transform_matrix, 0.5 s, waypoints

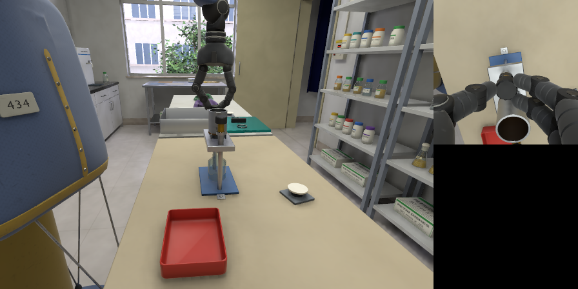R 459 318 239, 1 0 -100, 99 13 1, 20, tips 0 -23 176, 15 19 177, -15 19 177. Base. Camera 626 -397 368, -20 92 -34, 97 22 2
matrix: -0.130 0.991 0.006 0.459 0.991 0.130 -0.004 0.318 -0.005 0.006 -1.000 0.239; gripper: 0.020; thumb: 0.000 -0.023 0.176; index: 0.015 0.019 0.177; middle: -0.015 0.019 0.177
base: 0.000 0.000 0.000

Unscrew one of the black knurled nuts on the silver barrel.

matrix: -0.142 0.990 0.001 0.460 0.990 0.142 -0.003 0.318 -0.003 0.001 -1.000 0.245; gripper: 0.006; thumb: 0.000 -0.020 0.175; index: 0.015 0.016 0.176; middle: -0.015 0.016 0.176
